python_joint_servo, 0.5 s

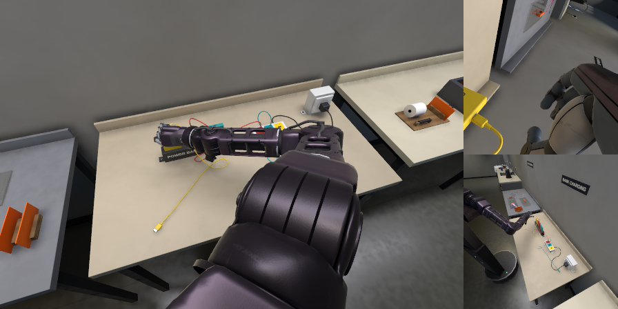R joints -12 59 -10 101 -28 -11 10, 499 -397 198, 76 -54 -36, 59 81 5, 14, tips 14 21 91, 14 57 92, 6 37 62, -8 34 56, -18 33 49. Torso joints 804. Base. Head -61 53. Camera 85 -69 718, 29 -53 -80, -88 -48 0
arm.servo_j([-0.202, 1.025, -0.170, 1.764, -0.482, -0.200, 0.176])
arm.gripper.move(0.014)
arm.move_thumb(0.014, 0.021, 0.091)
arm.move_index(0.014, 0.057, 0.092)
arm.move_middle(0.006, 0.037, 0.062)
arm.move_ring(-0.008, 0.034, 0.056)
arm.move_little(-0.018, 0.033, 0.049)
torso.move(0.804)
base.move(0.000, 0.000, 0.000)
head.move(-1.071, 0.921)

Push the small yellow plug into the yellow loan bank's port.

arm.servo_j([-0.222, 1.024, -0.156, 1.784, -0.485, -0.209, 0.175])
arm.gripper.move(0.009)
arm.move_thumb(0.015, 0.025, 0.091)
arm.move_index(0.015, 0.053, 0.092)
arm.move_little(-0.017, 0.033, 0.050)
head.move(-1.068, 0.921)
